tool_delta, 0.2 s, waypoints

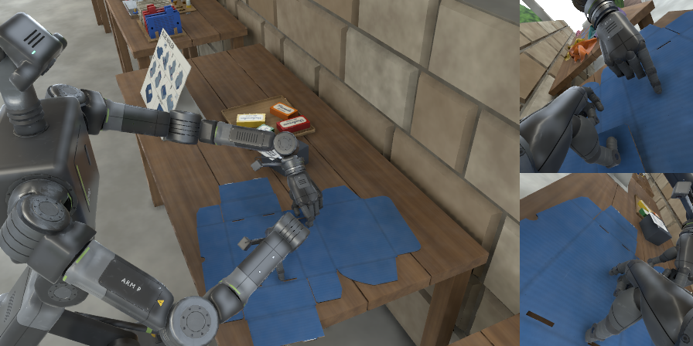R -14 961 869, 1 100 0, -21 0 98, 73, tips 16 -12 123, 16 108 123, 6 44 75, -10 40 66, -21 39 60. L 66 941 989, 7 98 -17, -37 18 91, 32, tips 17 -14 108, 16 -78 108, 6 -44 74, -10 -40 66, -21 -39 60. Base. Camera 973, -4 61 79, 100 6 0

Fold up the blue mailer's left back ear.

R502501509500500502486t498505501i500499500m500500500r500500500l500500500 L501494522502500500498t498498499i500500500m500500499r500500500l500500500 B499500500
